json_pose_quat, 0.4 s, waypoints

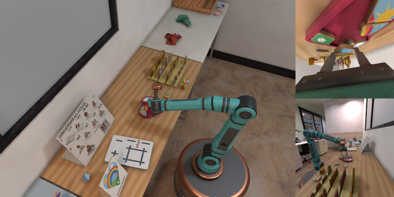R 541 -233 61, 15 -73 -66, 98 20 1, 60. Base. Camera 454 975 1453, 7 -66 -75, -99 -12 1
{"arm": {"position": [0.541, -0.233, 0.061], "rotation": [0.321, 0.580, 0.703, -0.256], "gripper": 0.060}, "base": [0.000, 0.000, 0.000]}

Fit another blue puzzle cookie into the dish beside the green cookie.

{"arm": {"position": [0.531, -0.236, 0.051], "rotation": [0.299, 0.623, 0.666, -0.281], "gripper": 0.059}}
